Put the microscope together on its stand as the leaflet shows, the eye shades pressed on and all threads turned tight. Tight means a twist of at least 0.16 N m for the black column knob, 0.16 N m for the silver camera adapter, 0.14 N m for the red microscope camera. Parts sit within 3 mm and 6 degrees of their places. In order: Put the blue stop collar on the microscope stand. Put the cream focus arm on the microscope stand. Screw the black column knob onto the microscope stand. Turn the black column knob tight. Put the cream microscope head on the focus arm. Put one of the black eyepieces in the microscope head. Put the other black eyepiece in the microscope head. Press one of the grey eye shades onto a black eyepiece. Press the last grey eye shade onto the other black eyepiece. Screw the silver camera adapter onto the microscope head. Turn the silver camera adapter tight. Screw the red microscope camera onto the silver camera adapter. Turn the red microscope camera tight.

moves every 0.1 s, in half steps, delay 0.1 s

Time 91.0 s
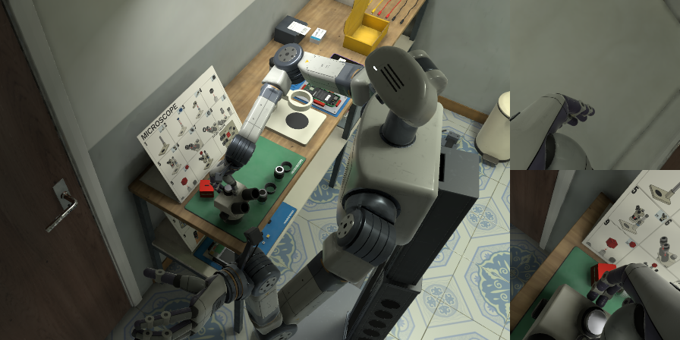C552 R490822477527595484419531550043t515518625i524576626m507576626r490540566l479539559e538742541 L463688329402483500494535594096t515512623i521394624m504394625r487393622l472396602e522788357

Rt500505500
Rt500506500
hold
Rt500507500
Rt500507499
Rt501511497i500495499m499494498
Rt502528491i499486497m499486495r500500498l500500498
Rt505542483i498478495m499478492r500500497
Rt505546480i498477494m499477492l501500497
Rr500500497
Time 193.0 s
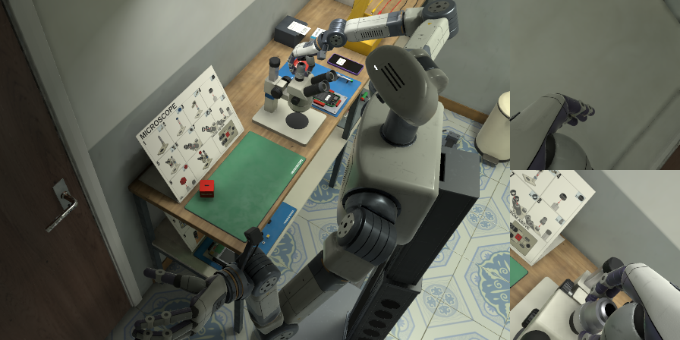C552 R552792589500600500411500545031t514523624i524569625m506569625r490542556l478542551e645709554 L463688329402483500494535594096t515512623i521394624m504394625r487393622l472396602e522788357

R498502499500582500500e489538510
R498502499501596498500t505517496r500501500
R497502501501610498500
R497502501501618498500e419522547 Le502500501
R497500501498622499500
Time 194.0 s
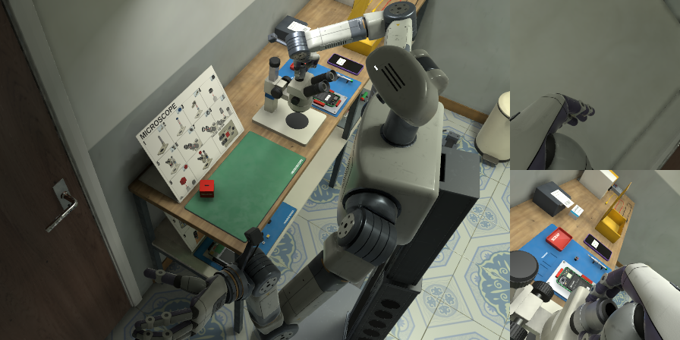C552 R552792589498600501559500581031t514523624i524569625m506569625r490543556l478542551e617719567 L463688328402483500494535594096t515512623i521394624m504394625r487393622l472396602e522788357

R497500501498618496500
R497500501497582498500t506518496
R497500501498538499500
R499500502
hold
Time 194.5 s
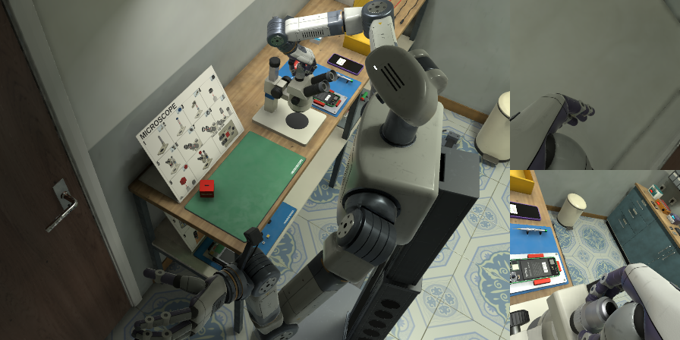C552 R552792589500600501598500519031t515524624i524570625m506569625r490543556l478542551e603720569 L462688328402483500494535594096t515512623i521394624m504394625r487393622l472396602e522788357

hold
Rt503509498i499495499m500496499
R499500502498496499500t500501500i500499500m500499500
R499500502498494499500t500498500i500502500m500502500
R499500502498484499500t500496500i500504500m500504500
R499502502498450499500t500493500i500507500m500507500r500499502l500499501
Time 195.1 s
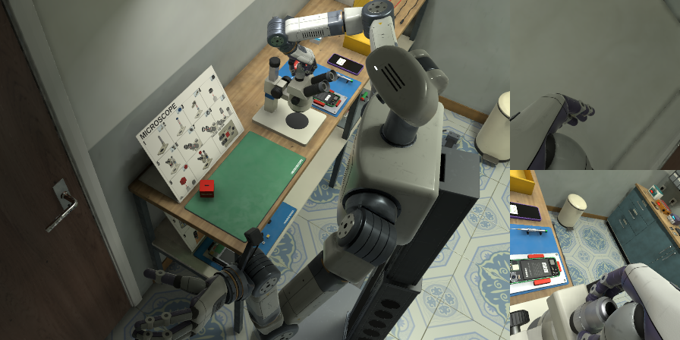C552 R552792589500600501598500520033t515522625i524571626m506570625r490543556l478542551e603720569 L463688328402483500494535594096t515512623i521394624m504394625r487393622l472396602e522788357

R500500500498412499500m500507500r500498503l500499504
R501500498500388500500t500496500i500503500m500504500r500497505l500499503
R501498498500384500500t500499500m500501500r500499506l501499505
R503500499500382500500r500500504e593496476
R500500500500382500500r500500504l500500503e604500469 Le497502498
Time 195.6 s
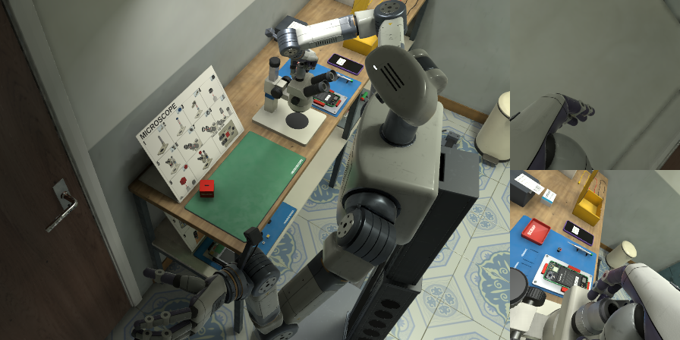C552 R552792590500600500563500577047t515516624i524577626m506578625r490540561l478540555e615719568 L463688329402483500494535594096t515512623i521394624m504394625r487393622l472396602e522788357

R500500500500382500500l500500502
R501500498499382502500r500500502l500500502
R503500499500382500500r500500502e597492450
R503500499499386502500r500500501
R502498501499400502500
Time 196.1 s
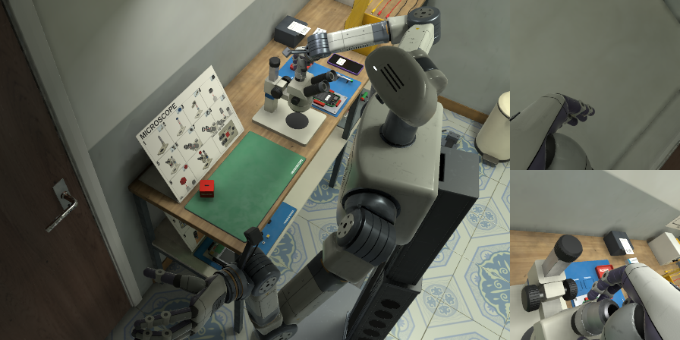C552 R552792589501600500470501595046t515516624i524577626m506578625r490541565l478540559e639718559 L463688329402483500494535594096t515512623i521394624m504394625r487393622l472396602e522788357

R501500503499414502500l501499501
R499500502499426502500e510456492
R499500502499432502500
R501498503499438502500
R500500504499440502500
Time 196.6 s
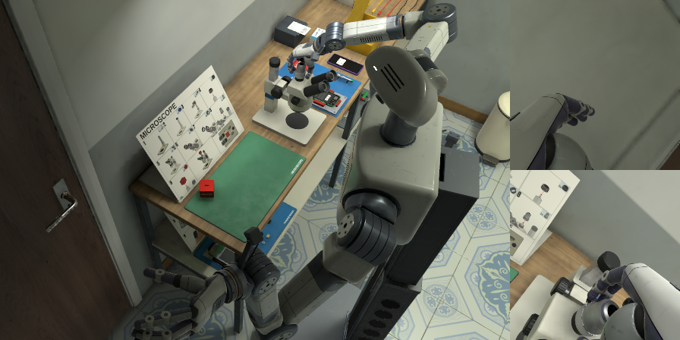C552 R552792589502600500414501551046t515516624i524577626m506578625r490540566l479539560e645711554 L462688329402483500494535594096t515512623i521394624m504394625r487393622l472396602e522788357

R501500503499442502500
R499500502499436502500
R500500500500428500500
R498500499500420500500
R498500499500408500500
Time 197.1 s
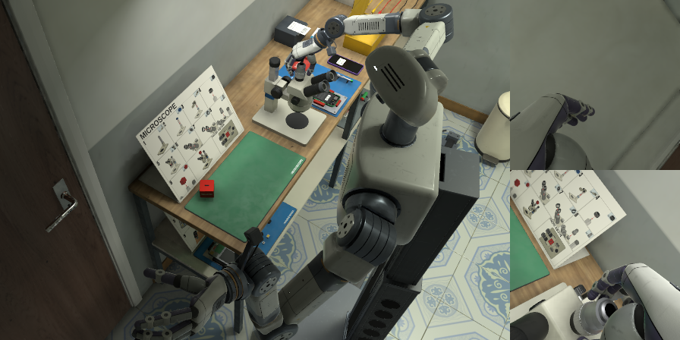C552 R552792590501600500400501501046t515516624i524577626m506578625r490540566l479539560e643714556 L463688329402483500494535594096t515512623i521394624m504394625r487393622l472396602e522788357

R498500499499394502500
R497500501499384502500
R499502502500382500500
R500500500501382498500
R500500500501380498500
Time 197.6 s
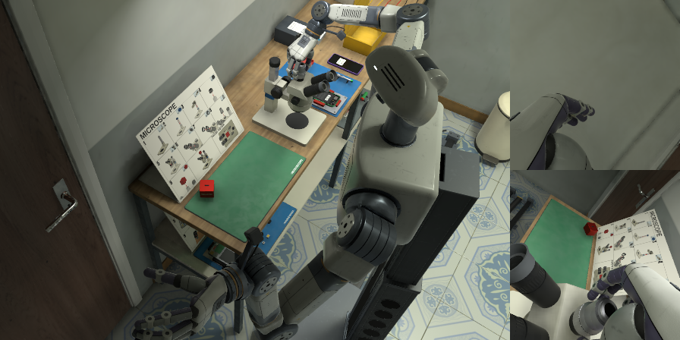C552 R552792590500600500435500424046t515516624i524577626m506578625r490540566l479539560e627719564 L463688329402483500494535594096t515512623i521394624m504394625r487393622l472396602e522788357

R501500498499382497500
R501502498499382497500e408504518
R500502500501382498500
R499502502501384498500
R502502501502416497500e460496504
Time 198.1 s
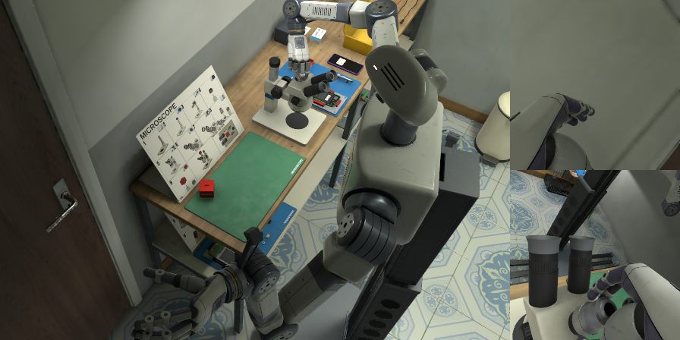C552 R552791589499600499527500404046t515516624i524577626m506578625r490540566l479539560e605720569 L462688329402483500494535594096t515512623i521394624m504394625r487393622l472396602e523788357

R502502501502458497500
hold
hold
hold
hold
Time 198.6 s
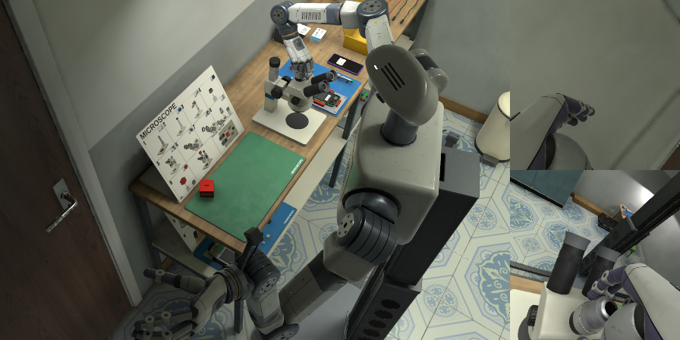C552 R552792589500600500561500421046t515516624i524577626m506578625r490540566l479539560e600719570 L463688329402483500494535594096t515512623i521394624m504394625r487393622l472396602e523788357

R500500500500502500500t500504500i500496500m500497500
R500500500500504500500t500505500i500495500m500495500
R500500500500506500500t500505500i500494500m500495500
R500500500500506500500t500505500i500494500m500495500
R500500500500506500500t500504500i500494500m500495500
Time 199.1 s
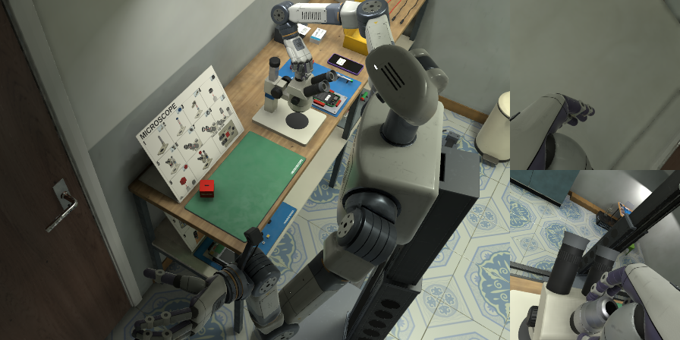C552 R552792589500600500559500419037t515521625i524572626m506573625r490540566l479539560e600719570 L463688329402483500494535594096t515512623i521394624m504394625r487393622l472396602e523788357

R500500500500506500500t500504500i500499500m500495500
R500500500500508500500t500501500i499498500m500499500
R500500500500514500500t501513497i499493498m500495498r500500499l500500499
R499500502500528500500t502524493i498486496m500490496r500500497l500500497
R500500500500546500500t504532489i498483495m500486494
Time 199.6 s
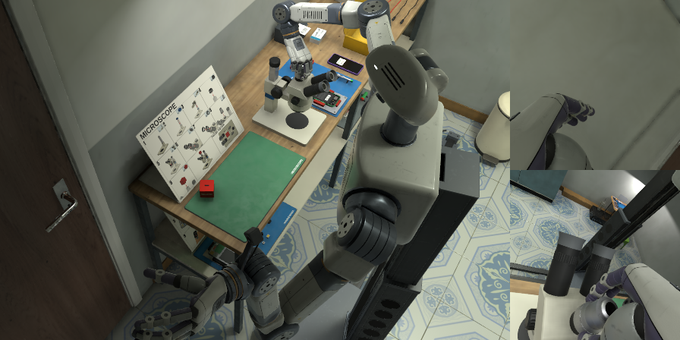C552 R552792589500600500552500414032t514523624i524569626m506570625r490540566l479539559e600720570 L463688329402483500494535594096t515512623i521394624m504394625r487393622l472396602e523788357

R500500500500572500500r500500497l501500497
R500500500500594500500i497482495m499485495r500500497l501501497
R500500500500606500500
R500500500502610501500r500500497l500500498
R500500500502608501500t504531489r500500497l500500498e592496478
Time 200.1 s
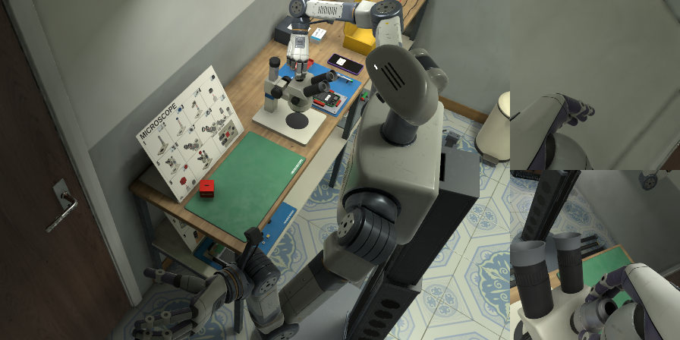C552 R552792590501600500485500401030t515524624i524569626m506569625r490540561l479540555e610719569 L463688329402483500494535594096t515512623i521394624m504394625r487393622l472396602e523788357

R500500500499608502500
R500502500499608502500r500501497l500501498e598502465 Le497500501
R500502500500610500500
R500502500502610501500
R500502500502608501500
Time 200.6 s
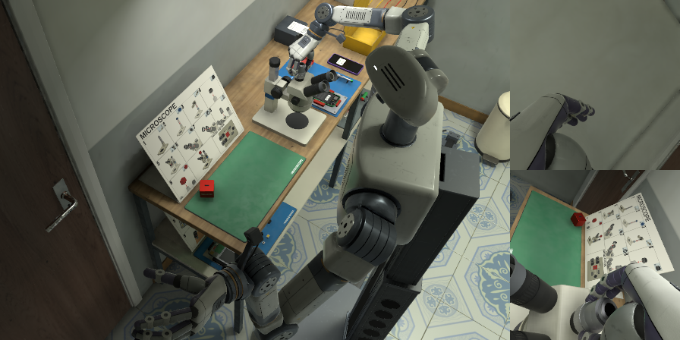C552 R552792589501600500413501451029t515524624i524569626m506568625r491541557l479540552e633719562 L463688329402483500494535594096t515512623i521394624m504394625r487393622l472396602e522788357

R500502500502594501500r499501499l500501499
R500502500500578500500
R499502502500568500500
R499502502500564500500e507464492
R498502499500562500500e506478494
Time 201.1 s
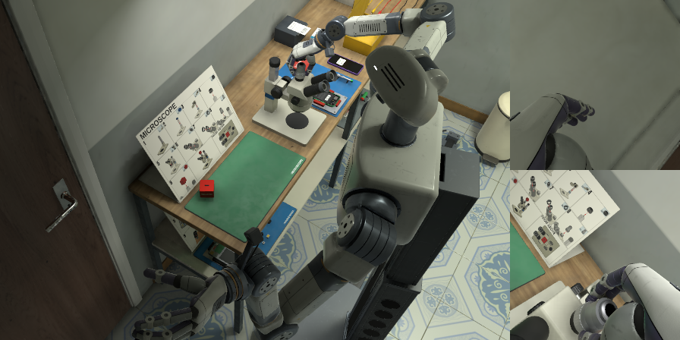C552 R552792590501600500402501520029t515524624i524569626m506568625r490542556l478541551e644712555 L463688328402483500494535594096t515512623i521394624m504394625r487393622l472396602e522788357

R498502499500560500500
R498502499500558500500e503510499
R499504502500554500500
R499506502500550500500
R499508502500546500500
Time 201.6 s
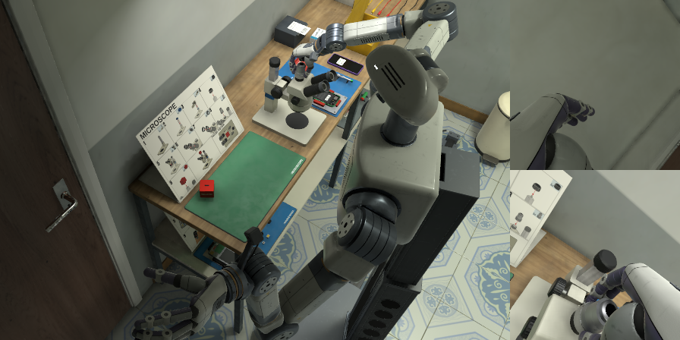C552 R552792589500600500422500563029t514524624i524568626m506568625r490542556l478541551e645710555 L463688329402482500494535594096t515512623i521394624m504394625r487393622l472396602e523788357

R499512502500544500500
R499514502499544497500
R499516502499544497500
R499516502499544497500t507532489r500501499
R499516502498544499500
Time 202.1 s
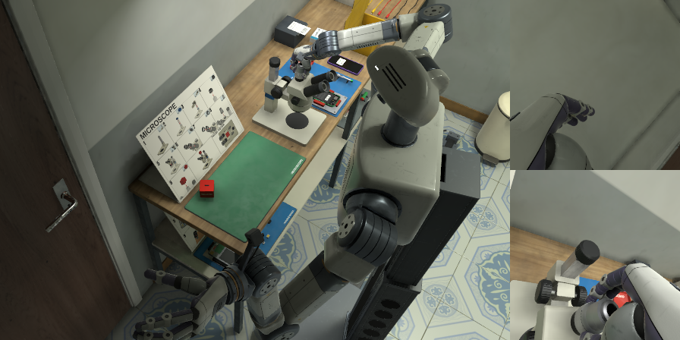C552 R552792589499600501450499586029t512524624i524568625m506569625r490542556l478541551e642713557 L463688328402482500494534594096t515512623i521394624m504394625r487393622l472396602e523788357

R501516503497546498500
R501516503497546498500
R501514503498546496500
R501514503499542497500t511532489
R502514501499528497500
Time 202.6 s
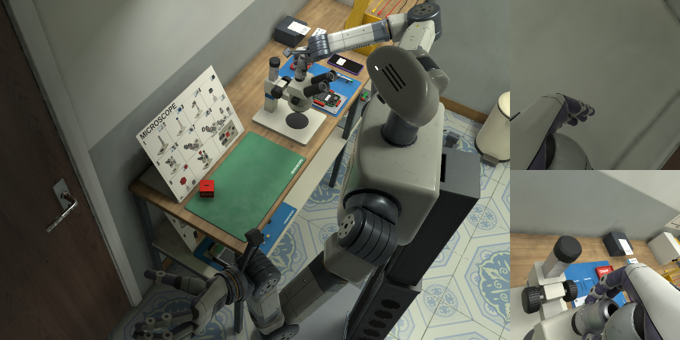C552 R552792589499600501483499599029t509524624i524567625m506569625r490543556l478541551e636715560 L463689328402483500494534594096t515512623i521394624m504394625r487393622l472396602e523788357

R502514501t514532489
hold
Rt515532488i497485495
hold
R502514501497504498500t516532488
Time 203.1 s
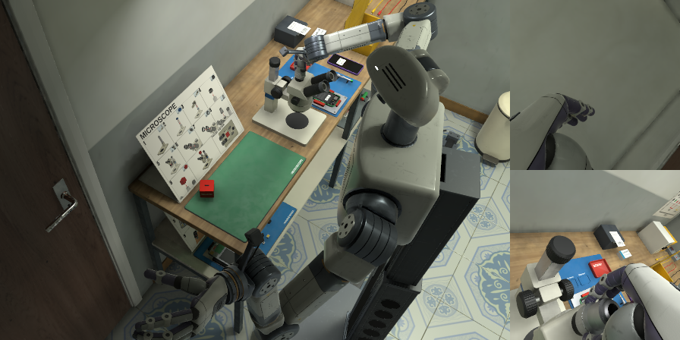C552 R552792589499600501491499600029t509524624i525567625m506569625r490543556l478541551e633716562 L463688328402482500494534594096t515512623i521394624m504394625r487393622l472396602e523788357

R502514501497508498500
R501514503497510498500
R501514503498512496500
R501514503499512497500t516532488i497484495
R501514503499512497500
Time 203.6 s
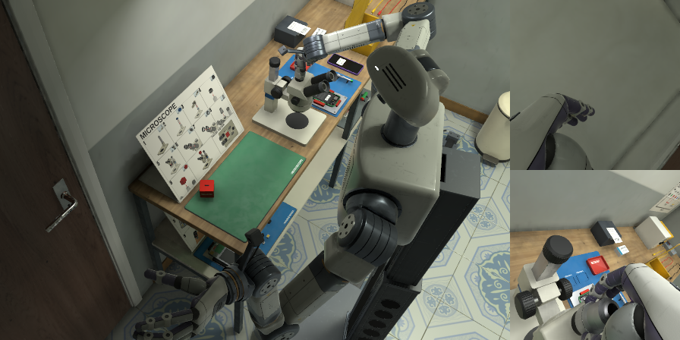C552 R552792589499600501496499600029t511524624i525567625m506569625r490543556l478541551e632716562 L463688328402482500494534594096t515512623i521394624m504394625r487393622l472396602e523788357

hold
R499514502497506498500
hold
Rt516532488m499485494
hold
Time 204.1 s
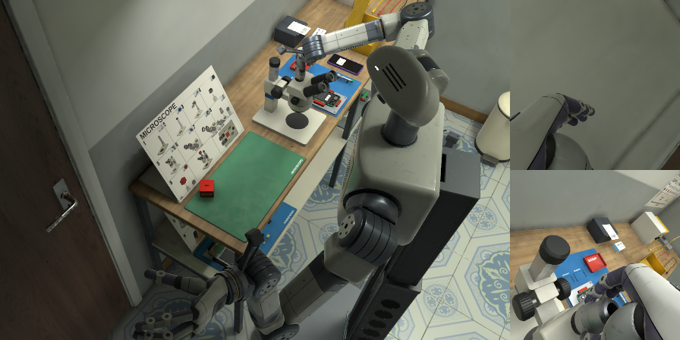C552 R552792589499600501500499600029t512524624i525567625m506569625r490543556l478541551e631716563 L463688328402482500494534594096t515512623i521394624m504394625r487393622l472396602e523788357

hold
R499514502498506499500
R499514502498512499500
R499514502499514497500
R499512502498516496500
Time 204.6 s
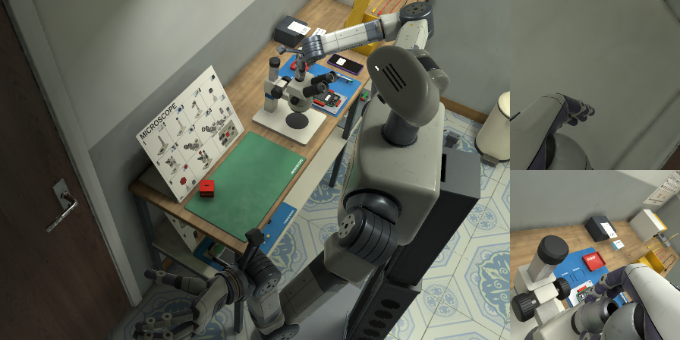C552 R552792589499600501504499600029t513524624i525567625m505569625r490543556l478541551e631716563 L463688328402482500494534594096t515512623i521394624m504394625r487393622l472396602e523788357

R498512503497516498500t516533488i496483495
R498512503497514498500
R499512502498510499500
hold
hold
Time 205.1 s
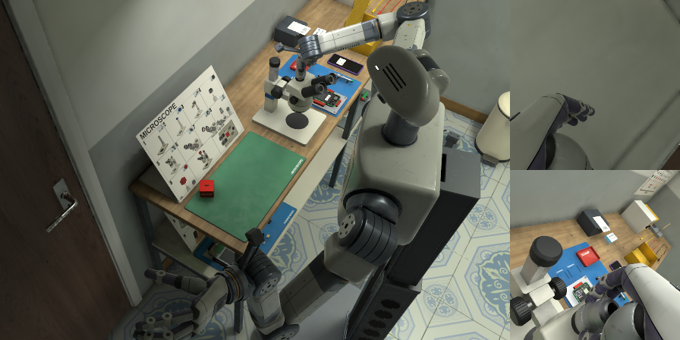C552 R553792590499600501512499599029t514524624i524568625m505569624r490543556l478541551e629717564 L463688328402482500494534594096t515512623i521394624m504394625r487393622l472396602e523788357

hold
R496512500498498496500
R496512500498494496500
R496510500498490499500e504504500
R496506500498492499500e508504498
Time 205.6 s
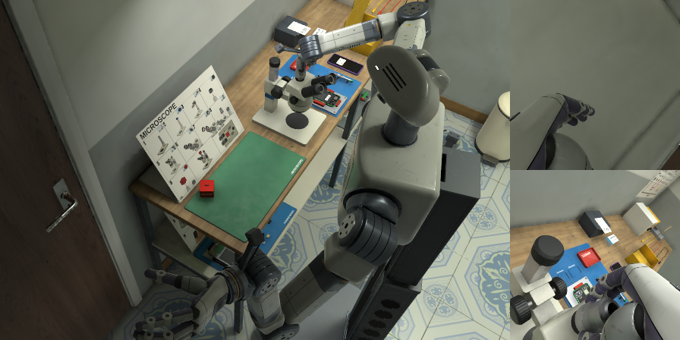C552 R553792590500600501509499600029t515524624i524568625m504568624r490543556l478541551e629717564 L463688328402482500494534594096t515512623i521394624m504394625r487393622l472396602e523788357

R496502500498494499500m501487495e505504499
R496498500e503502499
R496498500498494499500
R496498500498490499500
R496498500498486499500
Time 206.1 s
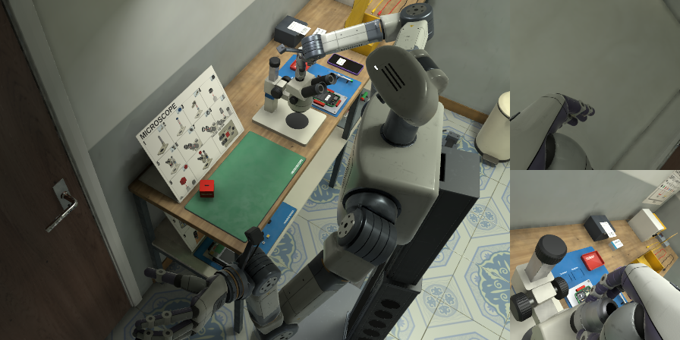C552 R553792590500600501502499600029t517524624i524568626m505568624r490543556l478541551e631717562 L463688329402483500494535594096t515512623i521394624m504394625r487393622l472396602e522788357

R496498500498484499500t510532488i497481494
R496498500500484500500
R497498498500486500500
Rt506532488m501489496
R494500499498496499500
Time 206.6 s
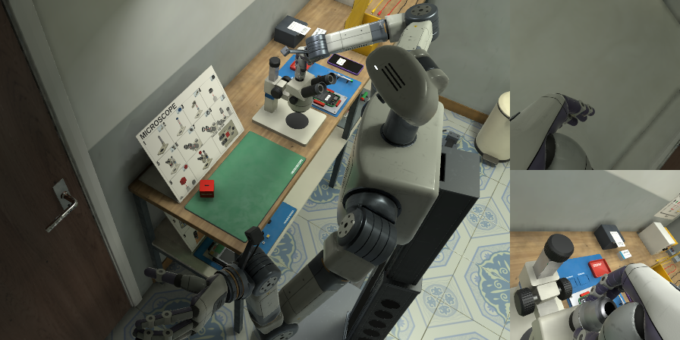C552 R553792590500600501489499599029t521524624i524569626m505567624r490543556l478541551e635716561 L463688329402482500494535594096t515512623i521394624m504394625r487393622l472396602e522788357

R494498499t503532488
hold
hold
R497500498498494499500t502532488
R497500498498488499500
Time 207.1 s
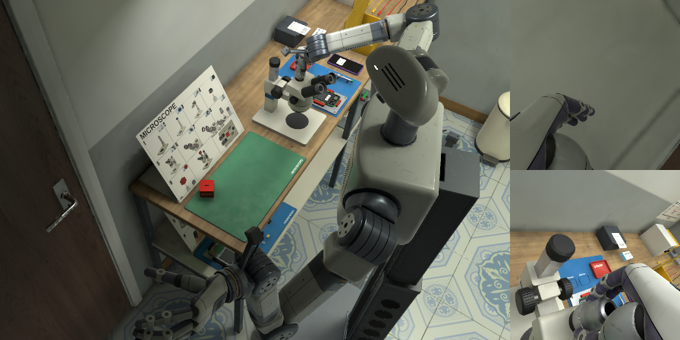C552 R553792590500600501488499599029t521524624i524569626m506567624r490543556l478541551e635716561 L463688329402483500494535594096t515512623i521394624m504394625r487393622l472396602e522788357

R497500498500484500500t501532488i498481494
R495500497500484500500t500531489
R495500497498484499500
R495500497498484499500t497531489
R497498498498488499500
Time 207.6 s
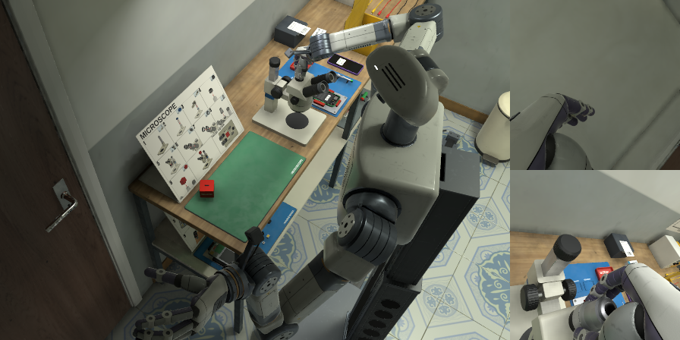C552 R553792590500600501476499597029t521524624i524569626m506567624r490543556l478541551e637715560 L463688329402482500494535594096t515512623i521394624m504394625r487393622l472396602e522788357

hold
Rt497531489
hold
Rt496531489i497481494
R497500498500502500500t497516496i499490498m500495498
R498500499500508500500t501500500i501500500m500499500
R498482499498508499500t501498500i500502500m500502500
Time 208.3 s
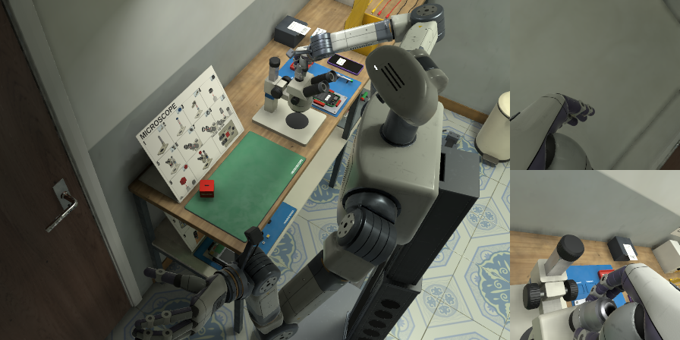C552 R553792590500600500473500596029t520524624i523569626m506567625r490543556l478541551e638715559 L463688329402483500494535594096t515512623i521394624m504394625r487393622l472396602e522788357

R498450499t501496500i500504500m500504500
R488430486498498499500t499491500i499510500m500510500r500499502l500499501e510506494
R472434465500490500500t496480499i500519499m501521500r500498506l501497503e497510501
R450464443500484500500t495484499m501517500r500499505l501498505
R431500424500476500500t496490500i500509500r500499503
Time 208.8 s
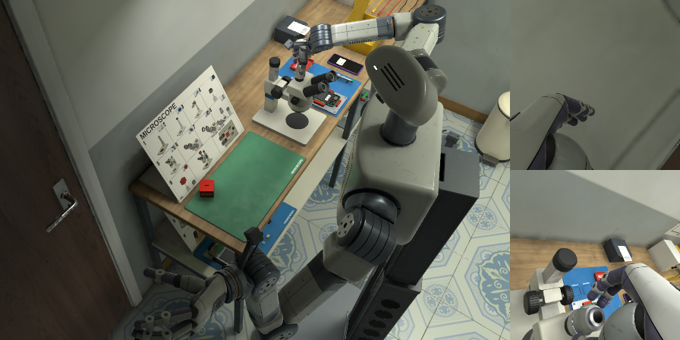C552 R551783588500600500475500597044t521517625i524577626m506575625r490542557l478541551e639716559 L462688329402483500494535594096t515512623i521394624m504394625r487393622l472396602e522788357

R422530416499472497500i500502500r500500502
R418544414499468497500t499500500r500500502l500501503
R421548414500466500500t499501500r500500502
R424550413499462502500r500500502l500500503
R425550414499460502500r500500502
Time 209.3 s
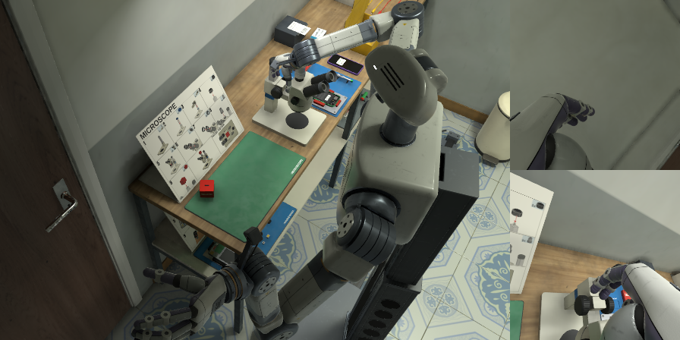C552 R532786567501600500452500588070t516504624i524589625m506589625r490541563l479540557e623718566 L462688329402483500494535594096t515512623i521394624m504394625r487393622l472396602e522788357

R424550416500460500500r500500502
R422552416500460500500r500500502
R422552416500458500500
R423552415499458502500e404526501
R424552413499458502500e404526497
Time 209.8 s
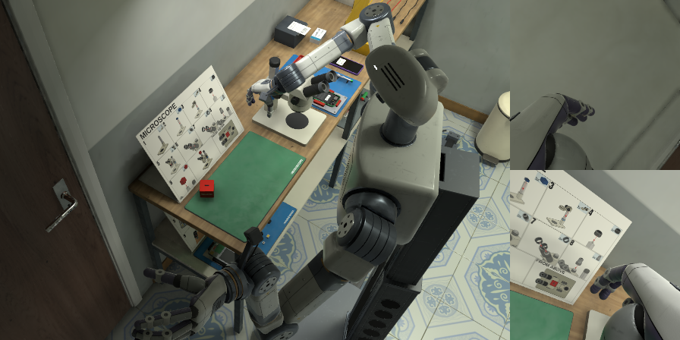C552 R514799546501600500426500567070t515504624i524589625m506589625r490541566l479539559e601724569 L462688329402483500494535594096t515512623i521394624m504394625r487393622l472396602e522788357

R424550416499458502500e406526491
R424552416500458500500e405532483
R423550417500460500500e404528478
R423552415500462500500
R424552416499462502500
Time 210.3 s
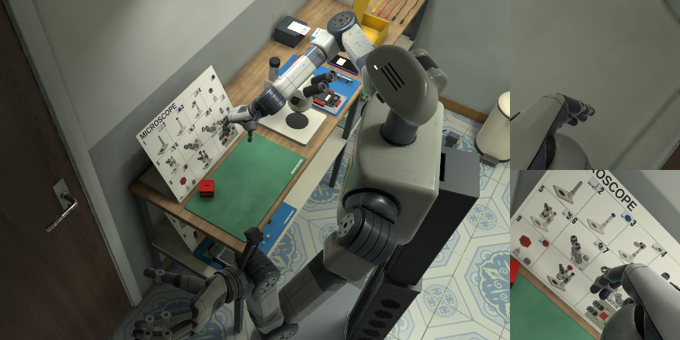C552 R495812525501600500407501537070t515504624i524589625m506589625r490541566l479539559e577731566 L463688329402483500494535594096t515512623i521394624m504394625r487393622l472396602e522788357

R426556417499464502500
R427560419499466502500
R429564421500470500500e414536445
R440568432500474500500e426536445
R453572449499480502500e443536450
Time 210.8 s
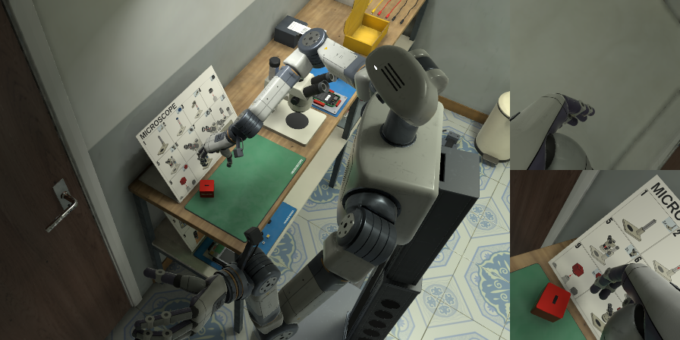C552 R477826505501600500400501508070t515504624i524589625m506589625r490541566l479539559e555740555 L463688329402483500494535594096t515512623i521394624m504394625r487393622l472396602e522788357

R472560469499486502500e468534465
R488532488
hold
hold
R502500501
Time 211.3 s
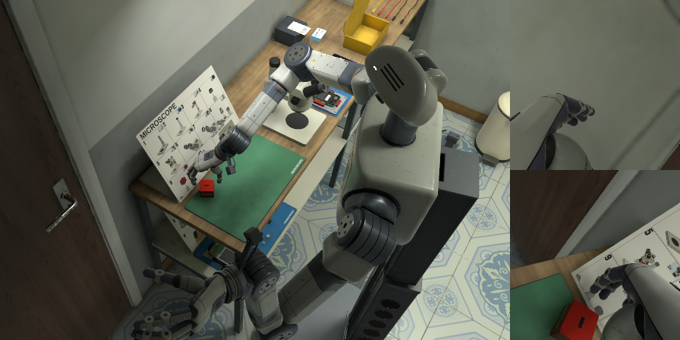C552 R471837498500600500400500497070t515504624i524589625m506589625r490541566l479539559e547745548 L462688329402483500494535594096t515512623i521394624m504394625r487393622l472396602e522788357

R500504500
R500518500
R499534502
R499544502
R500544500
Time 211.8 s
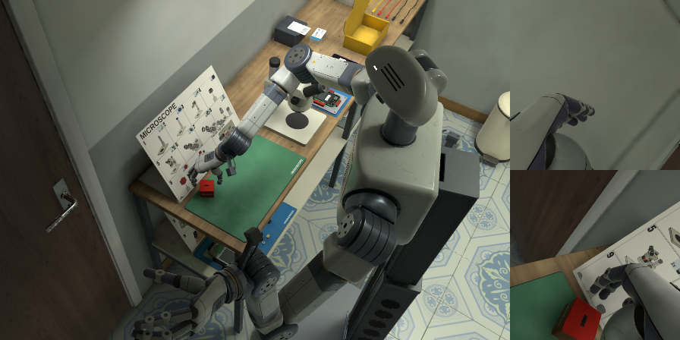C552 R471840498500600500400500498070t515504624i524589625m506589625r490541566l479539559e547748547 L462688329402483500494535594096t515512623i521394624m504394625r487393622l472396602e522788357

R500536500502502501500
R500526500
R500514500
hold
hold
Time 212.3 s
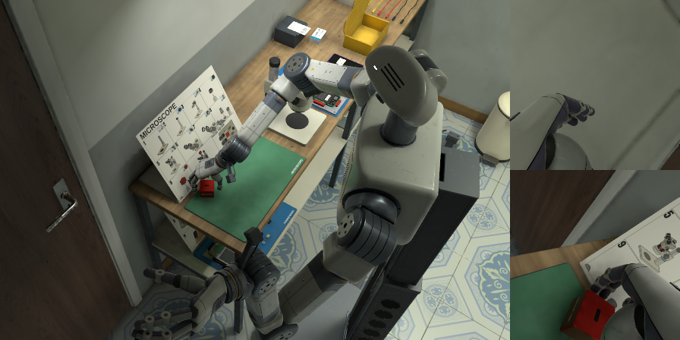C552 R471848498500600500400500499070t515504624i524589625m506589625r490541566l479539559e547753544 L462688329402483500494535594096t515512623i521394624m504394625r487393622l472396602e522788357

hold
Rt500505500i500495500m500495500
hold
Rt500505500i500495500m500495500
Rt500505500i500495500m500495500
Rt500505500i500495500m500495500
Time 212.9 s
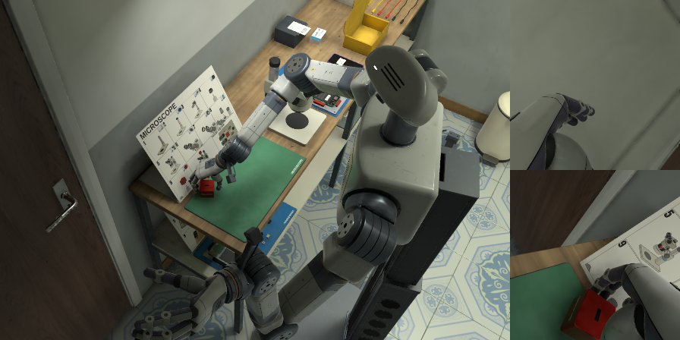C552 R471848498500600500400500499061t515509624i524584625m506584625r490541566l479539559e548753544 L463688329402483500494535594096t515512623i521394624m504394625r487393622l472396602e522788357

Ri500495500m500495500
Rt500504500i500495500m500495500
Rt500504500i500495500m500495500
Rt500504500i500501500m500501500
R500500500t500501500i500499500m499500500
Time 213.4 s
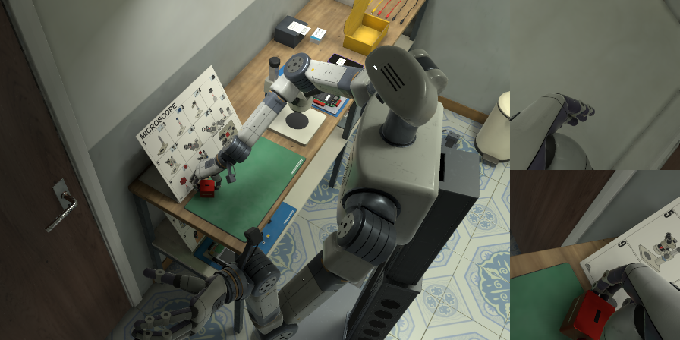C552 R471848498500600500400500499048t515515624i524577625m506577625r490541566l479539559e547753544 L462688329402483500494535594096t515512623i521394624m504394625r487393622l472396602e522788357

Rt500512498i499494499m500494499r500500499l500500499
Rt501523495i499487498m500488497r500500497l501500497
Rt502531492i498484497m500485496
Rr500500497
Rt503531492i498483497m499484496r500500497l501500498
Rl500500498
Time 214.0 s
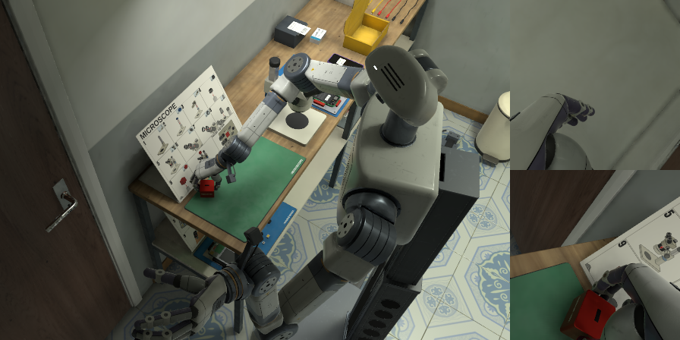C552 R471848498500600500400500499044t515518624i523577625m506577625r490541562l479539556e547753544 L463688329402483500494535594096t515512623i521394624m504394625r487393622l472396602e522788357

Rr500500497l500500498
Rr500500497l500500498
hold
R500496500r500501497l500501498
R502476501500502500500
R505450508500506500500e506468522
